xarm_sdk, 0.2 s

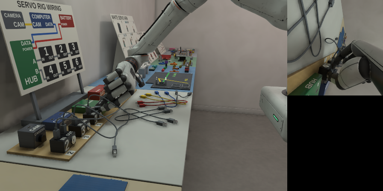R 734 -7 64, 68 54 -50, -62 78 0, 0, tips 30 54 175, 32 86 177, 8 53 98, -14 52 85, -30 52 79. Base. Camera 396 795 344, 21 -94 -28, -98 -22 1
arm.set_servo_cartesian([734.5, -6.6, 64.1, 179.5, 59.9, -142.0])
arm.set_gripper_position(0)
arm.move_thumb(29.9, 54.2, 174.9)
arm.move_index(31.6, 86.4, 177.1)
arm.move_middle(7.9, 52.5, 97.8)
arm.move_ring(-13.9, 52.3, 85.0)
arm.move_little(-29.9, 52.2, 79.5)
base.move(0.0, 0.0, 0.0)

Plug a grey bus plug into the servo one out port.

arm.set_servo_cartesian([734.9, -7.0, 59.4, 179.8, 59.9, -142.3])
arm.move_thumb(32.1, 62.0, 172.5)
arm.move_index(31.2, 79.3, 175.4)
arm.move_middle(7.9, 52.6, 97.7)
arm.move_ring(-14.0, 51.5, 85.7)
arm.move_little(-29.1, 52.3, 79.4)
base.move(0.0, 0.1, 0.0)
